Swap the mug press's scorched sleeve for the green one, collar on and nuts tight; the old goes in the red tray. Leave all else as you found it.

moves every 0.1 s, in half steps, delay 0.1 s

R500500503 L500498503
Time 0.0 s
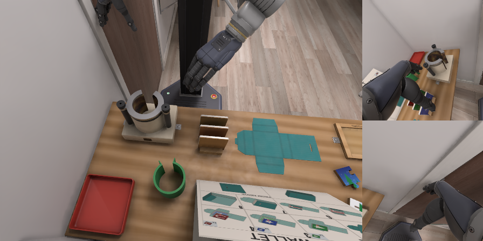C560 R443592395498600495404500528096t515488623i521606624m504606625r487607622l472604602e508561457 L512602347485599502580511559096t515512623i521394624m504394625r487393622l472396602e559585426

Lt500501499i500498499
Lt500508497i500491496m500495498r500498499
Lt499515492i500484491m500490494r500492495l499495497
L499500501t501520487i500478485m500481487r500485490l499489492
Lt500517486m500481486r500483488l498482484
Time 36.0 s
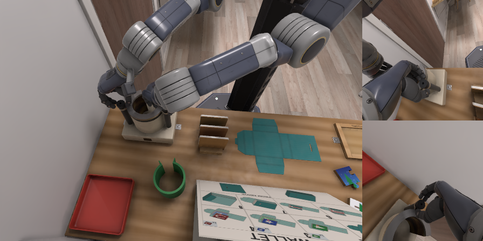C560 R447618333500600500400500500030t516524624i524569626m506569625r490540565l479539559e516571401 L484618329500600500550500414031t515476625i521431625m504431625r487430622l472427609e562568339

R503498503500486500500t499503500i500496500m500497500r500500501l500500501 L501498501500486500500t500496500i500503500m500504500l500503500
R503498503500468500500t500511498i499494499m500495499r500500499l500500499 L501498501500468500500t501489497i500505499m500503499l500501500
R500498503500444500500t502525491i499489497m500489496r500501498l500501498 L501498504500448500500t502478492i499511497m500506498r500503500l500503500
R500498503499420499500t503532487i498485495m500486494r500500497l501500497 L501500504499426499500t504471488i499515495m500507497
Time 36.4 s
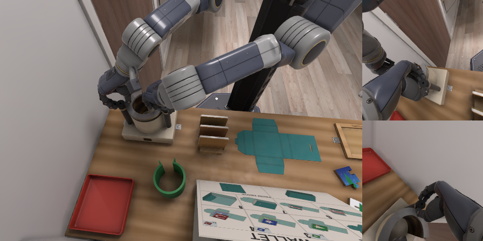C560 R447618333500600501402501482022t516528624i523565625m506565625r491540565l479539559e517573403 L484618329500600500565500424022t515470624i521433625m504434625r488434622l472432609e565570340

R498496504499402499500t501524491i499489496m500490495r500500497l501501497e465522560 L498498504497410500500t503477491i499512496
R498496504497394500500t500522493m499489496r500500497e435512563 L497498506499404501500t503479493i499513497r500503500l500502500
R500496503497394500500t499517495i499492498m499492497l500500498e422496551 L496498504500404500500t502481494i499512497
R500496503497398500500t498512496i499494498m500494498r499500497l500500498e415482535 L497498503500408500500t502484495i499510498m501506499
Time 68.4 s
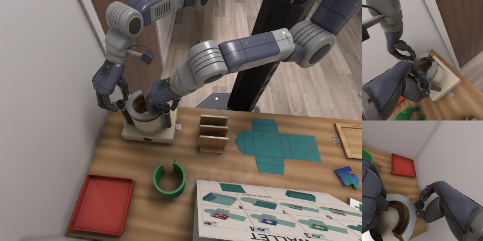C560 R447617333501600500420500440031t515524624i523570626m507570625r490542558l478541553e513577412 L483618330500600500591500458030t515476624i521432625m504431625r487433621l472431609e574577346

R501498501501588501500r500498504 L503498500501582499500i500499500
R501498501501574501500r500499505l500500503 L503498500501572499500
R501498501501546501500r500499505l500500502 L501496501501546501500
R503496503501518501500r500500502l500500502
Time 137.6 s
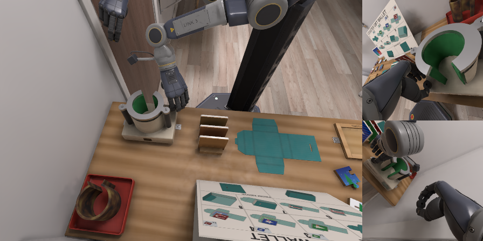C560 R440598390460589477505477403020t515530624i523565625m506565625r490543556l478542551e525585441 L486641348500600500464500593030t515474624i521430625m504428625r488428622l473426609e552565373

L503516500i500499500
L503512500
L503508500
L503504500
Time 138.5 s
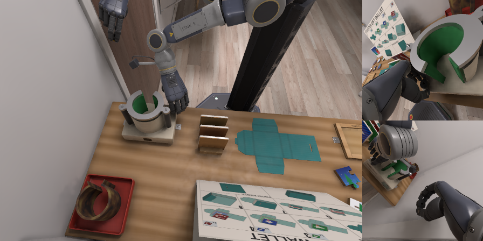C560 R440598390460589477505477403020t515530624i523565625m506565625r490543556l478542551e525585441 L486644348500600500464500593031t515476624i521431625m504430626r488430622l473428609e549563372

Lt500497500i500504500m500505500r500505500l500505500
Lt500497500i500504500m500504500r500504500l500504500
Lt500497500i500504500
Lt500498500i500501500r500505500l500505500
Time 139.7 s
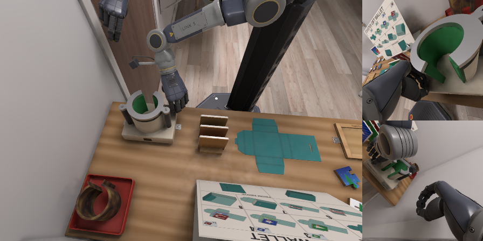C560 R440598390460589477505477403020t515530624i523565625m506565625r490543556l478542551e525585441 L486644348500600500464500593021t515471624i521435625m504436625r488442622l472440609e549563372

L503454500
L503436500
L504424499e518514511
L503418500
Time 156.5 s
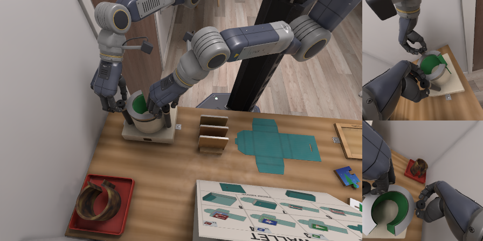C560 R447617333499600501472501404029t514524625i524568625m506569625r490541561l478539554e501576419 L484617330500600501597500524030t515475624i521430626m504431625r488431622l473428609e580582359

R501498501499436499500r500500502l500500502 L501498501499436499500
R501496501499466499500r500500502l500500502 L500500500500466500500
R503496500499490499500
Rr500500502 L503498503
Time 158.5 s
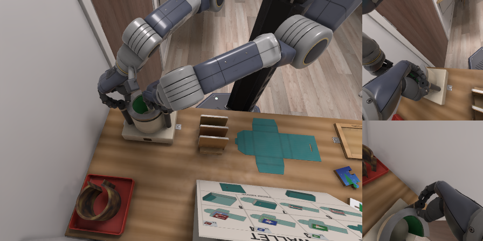C560 R447618333500600500400500499022t514528624i524565625m506564624r490541558l479540552e517572401 L484618329500600500551500414022t516470624i521434625m504433625r488439622l472437609e563567338

Rt503513497m500497499r499501499 Lt498497499m500502499
Rt503511498l500501499 L501498501500500500500t498498499
Rt503508498i499498499m500498499r500501499 L501498501
Rt502505499i499499500r500501499 Lt499497499
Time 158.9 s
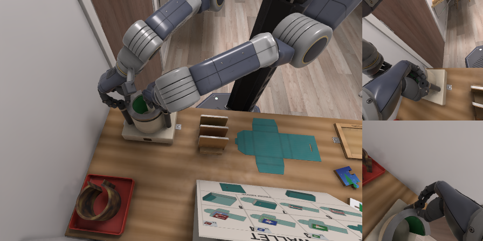C560 R447617333500600500400500500021t514528624i524565625m506564625r490542557l478541552e517571400 L484618329500600500550500413023t515471624i521434625m504434625r488439622l472437609e562567338

R501500501500484500500t501502500m500499500 L501498501500484500500t500498500i500501500m500501500
R501500501500464500500t500500499i501500500m500501500r500499501l500499501 L501498501500464500500t500500501i500499500m500499500
R501500501500436500500t500499500i501502500m500502500r500499501 L501498501499438499500t500502500i500498500m500498500r500498500l500498500
R501500501500412500500t499497500i501504500m500504500e483526552 L500500503499412499500t500503500i500497500m500496500r500496500l500496500
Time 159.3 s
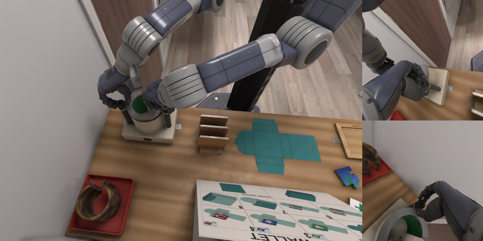C560 R447618333500600500404500472024t515527624i524565625m506566625r490541557l478541552e517575406 L484618329500600500572500430025t515472625i522432625m504433625r488439622l472436609e568573342

R501498501499400499500i500504500e457520559 L501500504500400500500i500498500m500497500
R501498504499398499500e434508556 L501500504500398500500m500499500
R501498504499398499500t500499500m500501500r500500502l501500502e423496547 L498498504499400501500t500502500r500496500l500496500
R503500503499400499500r500500504l500500502e418482530 L497498503499402501500i500501500r500495500l500495500e518516560
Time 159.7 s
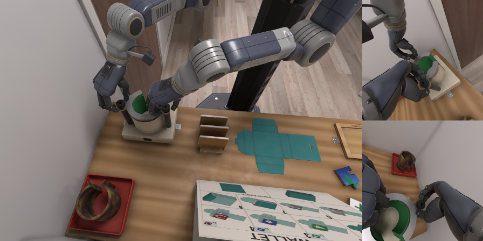C560 R447618333500600501442500419029t514525624i524569625m506568625r490541558l478541552e510577415 L484618330500600500600500491029t515474624i522431625m504430625r488435622l472433609e578580352

R500498503499406499500m500501500r500499503l501499505 L499500501500408500500e498506559
R498498504499420499500r500500502 L501502504499422499500i499500500
R501496501497442500500r500500502l501499504 L501500501499442499500
R503496500499472499500r500500502 L501500501499472499500
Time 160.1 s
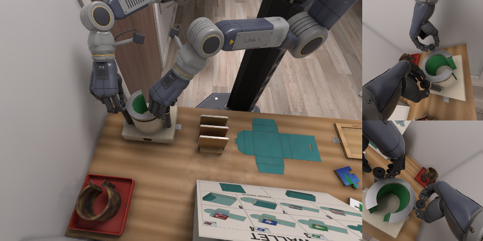C560 R447618334500600500503500400030t514524624i524569625m506569625r490541561l479540557e495572418 L483617330500600500585500553030t515476624i521431625m504430625r488430622l472428609e581582363

Rr500500502l500500502
Rr500500502 L503500503500500500500
R503498503500500500500r500500502l500500501
Rr500500502
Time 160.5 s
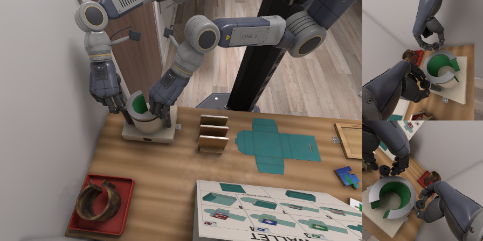C560 R447617333500600500510500401030t514524624i524569625m506569625r490541564l479539559e492570417 L483618330500600500581500559030t515476624i521431625m504430625r488430622l472428609e580582363

Rt501501500i500499500 L501498501500502500500t501499500r500504500l500504500
R503500500500502500500t502512498i499494499m500495499r500499500l500500499 L503498500500504500500t501488497i500506499m500503499
R503500500500512500500t500502500i500497500m500498500r500500501l501500500 L503498500500512500500t500498500i500502500m500502500r500502500l500502500
R503498500500530500500t501510498i499495499m500495499r500499500l500500499 L503500500500528500500t501490498i500505499m500503499r500501500l500501500
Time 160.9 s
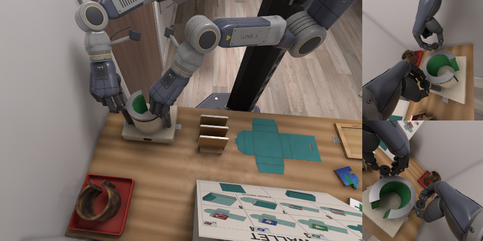C560 R447618334501600500509500400023t515529624i524567625m506567625r490540565l479539559e492570417 L483618330500600500582500557024t515471623i521433625m504432625r488433622l472431610e580582363

R503498500500552500500t502523492i498489497m500490496r500500498l500500498 L503498500500550500500t502476491i500512496m501506498r500503500l500503500
R503498497501576501500t504532487i498484495m500486494r500500497l500500497e559530502 L503500500500576500500t505461481i499520492m501510496r500503500e503498459
R503498497501590501500t504526489i498486495m500488495r500500497e578526482 L504500499501592501500t503467485i499518494
R500498497500596503500t503525491i498486496r500500497l501501498e579514467 L503498497501598501500t503469486r500502500l500502500e475484444
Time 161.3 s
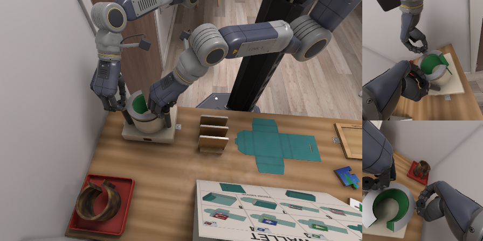C560 R447618334501600500455501411019t515531623i524565625m506566624r490540563l479539557e505577417 L484618330501600500600499505019t517467623i520434624m504433624r488436622l472434610e581581356

R500498497500598503500t503520493i498489497m499490497r500500497l501501498e572500454 L500498497501598501500t501473488m500509497
R499498499501598501500t503517495i498491498m499493498r500500497l501501498e557488444 L500498497501598501500t500476491i500514496m500508498
R500500500501598501500t502512497i499494499m500496499r500500497l500500498 L501498499500598500500t499482494i500512497m500506499
R500500500501586501500t502508498i499496499m501498499l500500498 L500498500500586500500t498485496i500510498m501505499
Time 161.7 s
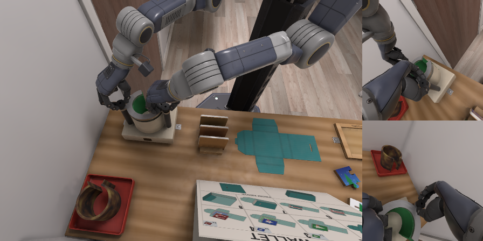C560 R447618333500600499406500466020t515530624i524565625m506565624r490540560l479540554e517576407 L484618330500600499577500436020t517468623i520433625m503433625r488438622l472435610e570574344

R500498500501570501500t501505499i500498499m501499500r500501497l500500498 L500498500501570499500t498488497i500509498m501504499
R500498500501544501500t502504499i500499499m500501500r500501498l500501498 L501498501501544499500t497491497i500506498m501503499
Rt502504499r499502500l500501499 L501498501t497494498i500504499m500502499
R501498501501504499500t502506499l500500501 L501498501500504500500t497496499i500503499
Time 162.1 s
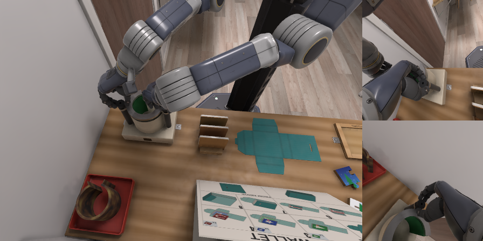C560 R447618333499600500400499499022t514528624i524565625m506566625r490541557l479541552e517572401 L484618329500600500550500414021t516469624i521434625m504433625r488438622l472435610e563568338

Rt503510498i499498500m500497499l500500501 Lt498495499i500504499
Rt503515496i499495499m500494498r500501500 Lt499490497i500507498m500504499
R500498503500498500500i499494499r500501499l500500499 L501498501500498500500t500490497i500506499m500503499
R500500503500484500500t501506498i500498499m500498499r500500499 L501498501500484500500t500496499i500502500m500501500
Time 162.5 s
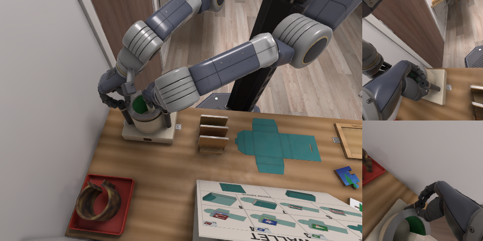C560 R447618333500600500400500500021t515529624i524565625m506565624r490542558l478541553e517571400 L484618329500600500550500413021t515469624i521434625m504433625r488438622l472435610e562567338

R501500501500464500500t499499500i500501500m500502500r500499500l501500500 L500498503500464500500t500501500i500499500m500499500
R501500501500436500500t499497500i500503500m500504500l500500501 L500500503500438500500t500503500i500498500m500498500r500498500l500498500
R500498503500412500500t499497500i500503500e483526552 L500500503500412500500t500503500i500497500m500498500r500497500l500497500
R500498503500400500500i500502500m500502500e455520561 L501500504499400499500m500499500
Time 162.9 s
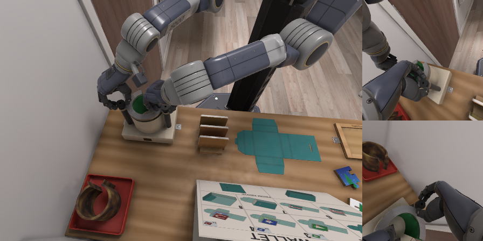C560 R447618333500600500407500464025t515527624i524566625m506568624r490541558l478541553e518575405 L484618329500600500578500437025t515472624i521432625m504431625r488437622l472435610e568573342

R503498503499396499500m500500501e436508557 L501500504499398499500
R503500503499398499500e423496547 L498500504499400501500t500502500r500497500l500497500e536524562
R501500501499400499500t500499500i500501500r500500503l501499502e417482531 L497498503499402501500t500502500i500501500r500495500l500495500e516516567
R501500504499406499500m500501500r500500504l501498503 L500500503500408500500t500502500e501506557
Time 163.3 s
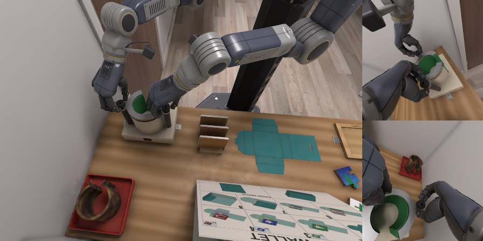C560 R447618333499600501467501406028t515525624i524568625m506568625r490541559l478541553e501576419 L484617330500600500598500519029t515474624i521430625m504431625r488432622l472430610e581582359

R501498504499418499500r500499503l500499502 L501502501499420499500t500502501
R501496501497440497500i500501500r500500502l500500502 L501500501499442499500
R501496501499472499500r500500502l500500502 L501500501499474499500i500499500
Rr500500502 L501500501500494500500
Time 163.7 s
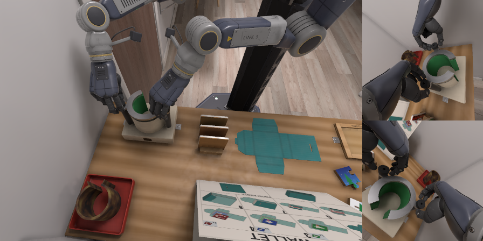C560 R447618333500600500510500400029t515525624i524569625m506570625r490541562l478540556e493571417 L483618330500600500581500558030t515476625i521431625m504431625r488430622l472428610e580582364

Rr500500502l501500502
Rr500500502
Rt500504500i500496500m500496500r500499502l501500502 Lt500498500r500504500l500504500
R503500500500502500500 L501500501499504499500t501488497i499505499m500503499
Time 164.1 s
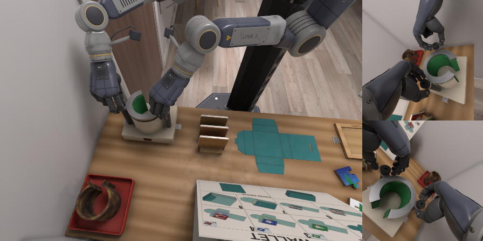C560 R447617334500600500511500401030t515525624i524569625m506570625r490541565l479539558e492570417 L483618330500600500581500559031t515476625i521430625m504431625r488430622l472428610e580582364

R503500500500512500500t500501500i500499500m500499500 L501498501500512500500t500496500i500502500m500502500r500503500l501502500
R503498500500530500500t501508498i499497499m500496498r500500499l500500499 L503498500500528500500t501491498i500504499m500502500r500503500l501503500
R503498500500552500500t502519494i499492497m500491496r500500497l500500497 L503498500500552500500t502478492i500510497m500505498
R503498497500578500500t503529489i498486496m499486494e562530499 L503498500500580500500t503468486i499516495m501507497e503498456
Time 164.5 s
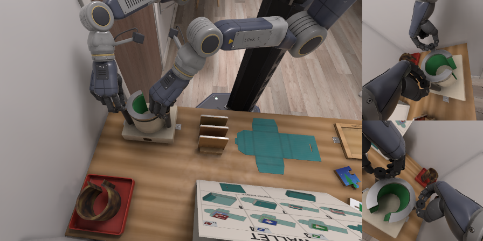C560 R447618334500600500494500400023t515529624i524566625m506566625r490540565l479539559e494572418 L483618330501600500590499545023t516471624i521433625m504433625r488434622l473432610e580582363

R503498497500596500500t504530488i498485495m499485494r500500497l501500497e584526479 L503498500501596501500t502473489i499513496e498492431
R503498497501602501500i498486496r500500497l501501498e583514463 L503498497501602501500t501475490i499513496m501507498r500502500l500502500
R500498497501602501500t503527490i498487496m500487495l501501498e574498450 L502498496501602501500t501478492i499512497
R500498500501600501500t503524491i498489497m500489496r500500497l500500498e556486443 L500498497501600501500t500480493i499511497m500507498
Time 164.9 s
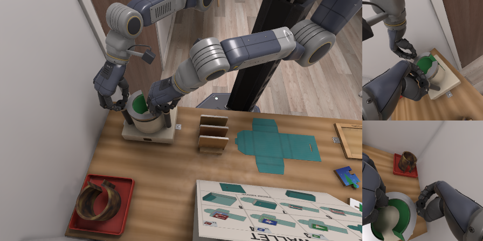C560 R447618333501600500423500437019t515530624i524564624m505564624r490540561l479540555e514577412 L484618330501600500594499465020t517468623i521434625m504433625r488437622l473435610e576578349

R500498500501596501500t502518494i499493498m500492498l500500498 L501496499501596501500t500483494i499510497m500506498
R500498500501584501500t502514496i499495499m500494498r500501497l500500498 L500496500501584501500t499486496i500508498m500505499
R500498500501566501500t501511497i499496499m501496499l500501498 L500496500500568500500t499488496i500507498m501504499
R500498500501538501500t501508498i499497499m501497499r500501498l500501498 L501496501500538500500t498489497
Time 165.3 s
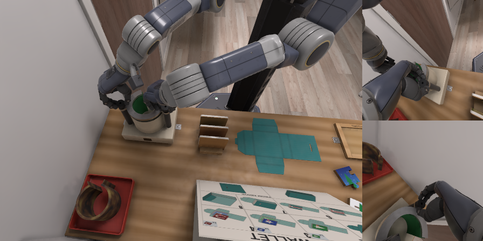C560 R447618333500600499401500489020t515529624i524565625m505565625r490540558l479540553e518574404 L484618329500600500559500419020t517468624i521434625m503433625r488437622l473435610e567571340

Rt501506499i500498500m501498500r500501498 Lt498491497
Rt501506499i500499500m500499500l500501499 Li499506499m500504499
Rt502508498m500498499r499502499 Lt498491498m500503499
hold
Rt501506498m500498499
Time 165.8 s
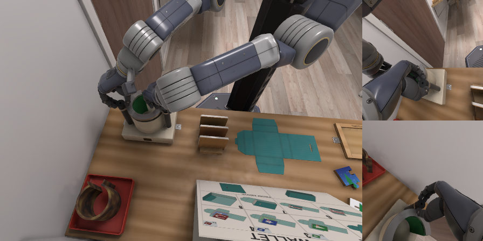C560 R447618333500600500400500500022t515528624i524565625m506566625r490543556l478542551e518571400 L484618329500600500550500414021t515469624i521434625m504433625r488437622l473435610e563568337

Rt501508498 L499498501500502500500t499492498i500505499
Rt502511498i499497499m500496499 Lt499494498i500503499m501502499
Rt502514496i499495498m500494498 L500496503500500500500t499496498i500502499
Rt502515496i499494498 Lt498497499
Rm500493498 Lt499495498i500503499
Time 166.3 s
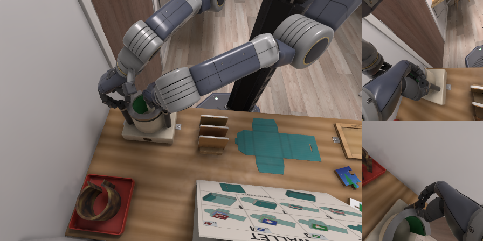C560 R447618333500600500400500500021t514529624i524565625m506565625r490543556l478542551e517571400 L484618329500600500550500413022t515470624i521433625m504433625r488437622l473435610e563567337

Rt502514496i499495499 Lt499490497i500505499m500503499
R501498501500490500500t501507498i500497499m500497499 L500496503500490500500t500495499i500502500m500501500
R501498501500472500500t501500500i499500500m500500499 L500498503500472500500t500501500i500499500m500499500
R501500501500446500500t500498500i500502500m500502500 L500498503500446500500t500502500i500498500m500498500r500498500l500498500
R501500501499418499500t500498500i500503500m500503500e488526549 L500498503499418499500t500502500i500497500m500497500r500497500l500497500
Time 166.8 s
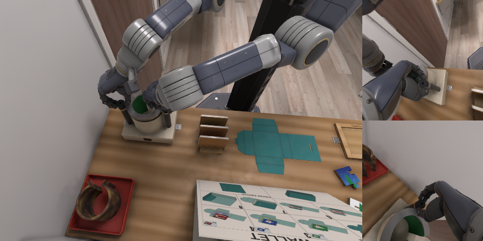C560 R447618333500600500401500484023t515528624i523565625m506566625r490543556l478542551e518574404 L484618329500600500563500422024t515472624i522433625m504432625r488437622l473435610e568572341

R501498504499404499500t499498500e462524562 L501500504499402499500m500499500
R501498504499398501500i500501500e440514562 L501500504499398501500
R501500504497398500500i500499500e426500550 L500500503499400501500i500501500
R500500503499400499500t500499500i500500501m500501500r500498502l500499501e418484535 L500500503500402500500t500502500r500495500l500495500e522518562
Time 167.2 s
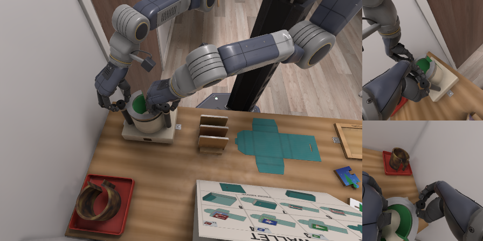C560 R447618333499600501430500428027t514526624i524568625m506568625r490543556l478542551e511578415 L484617330500600500597500476027t515473624i522431625m504431625r488434622l473432610e578579350

R500500503499404499500i500501500r500498506l500499503 L500500500500404500500t500503500i499500500e503510565
R500500506499416499500i500502500 L500502500499416499500
R503498503499434499500t501499500l501498503 L501500501497434500500m500499500
R501496501499464499500r500500502l501499505 L503500500497464500500
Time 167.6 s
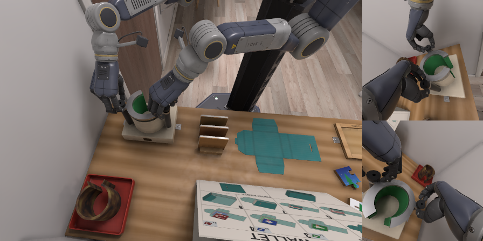C560 R447618333499600500500500400029t514525624i524568625m506569625r490541561l478541554e494572417 L483617330500600501587500550030t515476624i521431625m504431625r488430622l473428610e580582363

Rr500500502
R504498502r500500502l500500504
Rr500500502 L503498503500500500500
Rr500500502
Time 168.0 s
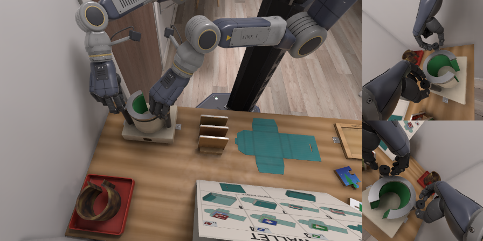C560 R447618333500600499510499401030t515524624i524569625m506569625r490541564l478539559e493571417 L483618330500600500581500558030t515476624i521431625m504430625r488430622l473428610e580582363

hold
Rr500500501l501500500
hold
L504500499
hold
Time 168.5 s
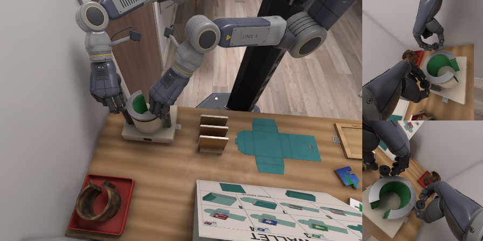C560 R447618333500600500510499401030t515524624i524569625m506569625r490540566l479539559e493571417 L483618330500600500581500559030t515476624i521431625m504430625r488430622l473428610e580582363

L503500500
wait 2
Ri500501500 Lr500501500
Rt500504500i500497500m500496500 L503500500500502500500t500496500i500504500m500504500r500505500l500504500
R503498500500506500500 L503498500500506500500
R503498500500522500500 L503498500500522500500t500500501i500499500m500499500l500504500
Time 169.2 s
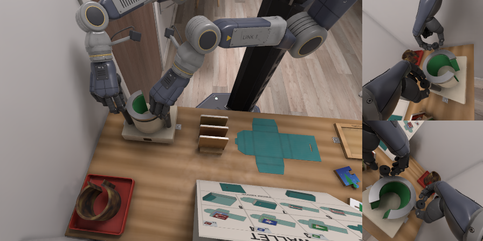C560 R447618333500600500510499401029t515525624i524569625m506568625r490540566l479539559e493571416 L483618330500600500581500558029t515475624i521432625m504431625r488431622l473428610e580582363

R504500502500540500500t500506499m500498499 L504498502500542500500t501489497i500505498m500501499r500503500l500504500
R504500499500566500500t502520494i499492498m499491496r500500498l500500498 L504498502500566500500t502476492i500512496m500505498e504498469
R504498499501588501500t504530488i498487496m499486494r500500497e570526493 L504500502500586500500t504465485i500519494m500511497r500503500l500503500e498494448
R503498497501596501500t504528489m499486494l501500497e583518469 L503500497501596501500i499519494
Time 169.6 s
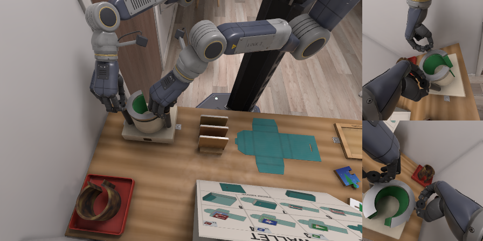C560 R447618333500600500478500402022t514529624i524565625m506566625r490540565l479539559e499575419 L484618330500600500596500529021t516469623i521434624m504433624r488436622l473434610e582582360

R500498497501598501500t504525491m500486495r500500497e577506456 L503498497501598501500t503470487l500502500
R499498499501598501500t504522492i499490497m500487495r500500497l501501498e566492444 L501498499500598500500t502474489i499517494m501508497r500501500
R500498500501598501500t503519494i499491498m500490497l500500498 L501498499500598500500t501479492i500514496m501507497
R501498499501590501500t502514496i499495499m500494498r500500497l500500498 L501498499501590499500t500486496i500511498m501505499
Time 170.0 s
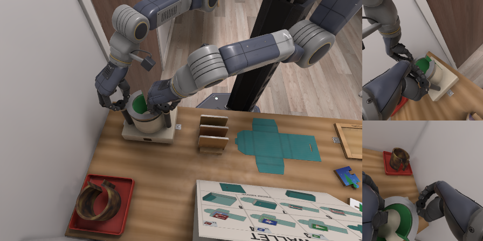C560 R447618333500600500418500443019t515530624i523564624m506564624r490540561l479539556e516577411 L484618330500600499590500457019t517468623i521434625m504434625r488438622l472436610e575578348

R500498500501578501500t502510498i499497500m500495499l500500498 L501498501501578499500t499490497i499509498m500504499
R501498501501556501500t502507498i499499499m500496499r500501497l500501498 L503498503500556500500t499492498i499507498m500503499
R501498501501526501500t503505499i500500499m500498500l500501498 L504498502500526500500t499494498i499505498m500502499
Rt503504499i500501500 Lt499499500i500502500m500501500
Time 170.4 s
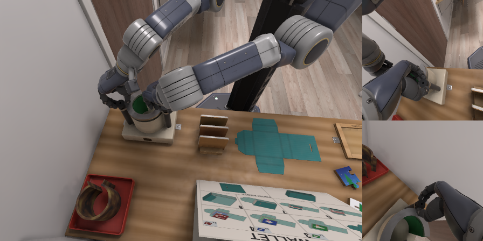C560 R447618333500600500400500497021t514529624i523564625m506565625r490540559l479540553e517572401 L484618329500600500552500415021t516469624i521434625m504434625r488438622l472436610e563568338

Rt503505499r500501500 Li500504500
Rt502510498i500497500m500495498 Lt500495499i500506499m500503499
R501498501500492500500t501506499i500498500m500497499 L501500501500490500500t500496499i500503499m500502499
R501498501499474499500t499500500i500500499m500499500r500499500 L501500501500472500500t500499500i500500499m500500499
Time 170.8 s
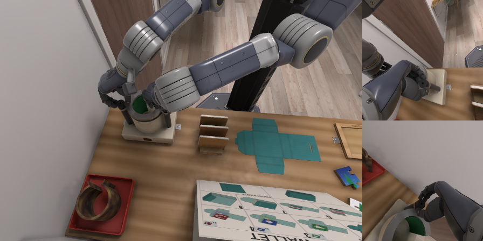C560 R447618333499600500400499500022t515528624i524565625m506565625r490542558l478541552e517571400 L484618329500600500550500413022t515470624i521434626m504433625r488438622l472436610e563567338

R501500501499448499500t500498500i500502500m500502500 L501500501500448500500t500501500i500497500m500498500r500498500l500498500
R501500501500422500500t499497500i500503500m500503500 L501500501500422500500t501503500i500496500m500497500r500497500l500497500
R501498501500404500500i500503500m500503500e470522556 L500500503500404500500r500497500l500497500
R501496501500398500500i500501500e441514560 L500498503499398501500
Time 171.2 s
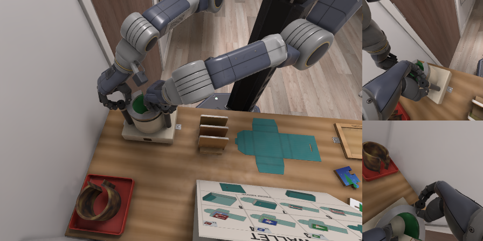C560 R447618333500600500407500462026t515526624i524567625m506567625r490541558l478541552e517576407 L484618329500600500579500439026t514471624i522431625m504431625r488437622l472435610e571575344

R503498503499398499500t500499500m500502500r500500502l500500502e427502551 L498498504497400500500t500502500r500497500l500497500
R503500503499400499500i500500501r500501504l500499505e418488538 L497498503500402500500i499501500m500501500r500496500l500497500e522518562
R498500504499404499500i500501501r500501505 L499498501500404500500r500495500l500494500e503508565
R497500506499414499500r500500503l500500503 L501500501499414499500t500502500i500501500l500496500
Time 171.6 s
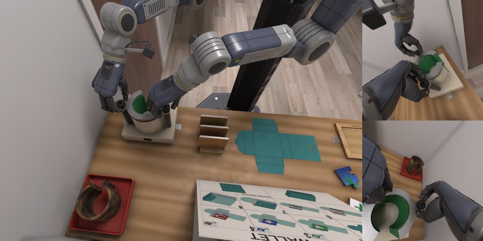C560 R448618333499600501461500408029t515525624i524568625m506569625r490541559l478540554e503576419 L484618329500600500599500511029t515474624i521430625m504430625r488433622l472431610e581582357

R501498501497430497500i500501500r500500502l500500502 L500498500497432500500
R504498502499460499500r500500502 L500500500499460501500m500499500
hold
Rr500500502l501500501
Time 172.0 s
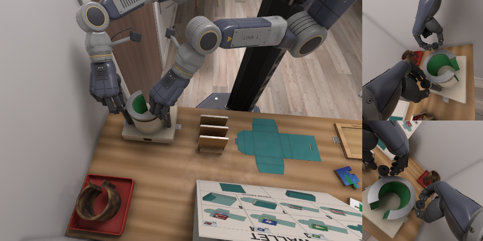C560 R447618333500600500510500400030t515525624i524569626m506570625r490541563l478540558e493571416 L483618329500600500581500558030t515476624i521431625m504431625r488430622l472428610e580582363

hold
R501498501r500499501l501500501
Rr500499501
Rt501504499i500497499m500498499 Lt500496500i500504500m500504500r500505500l500504500
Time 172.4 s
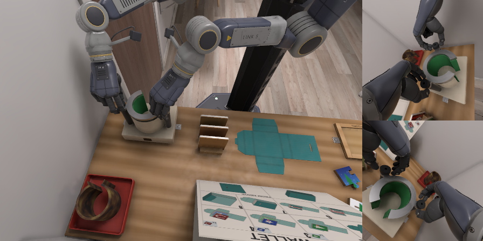C560 R447618333500600500510500401030t515525624i524569626m506570625r490541565l479540559e493571416 L483618330500600500581500559031t515476624i521431625m504430625r488430622l472428610e580582363

R503498500500502500500t502519495i499490498m500491497r500500499l500500499 L503498500500502500500
R503498500500514500500t501505499i500497499m500498499r499500500l500499500 L504498502500514500500t500501500i500499500m500499500l500504500
R503498500500532500500t502519494i499491498m499491497r500500498l500500499 L504500502500532500500t501488497i499506498m501502499r500504500l500505500
R504498499500554500500t504532486i498485495m499486494r500500497l500500497 L503500500500554500500t502476492i499513496m501506498r500500499l500501500
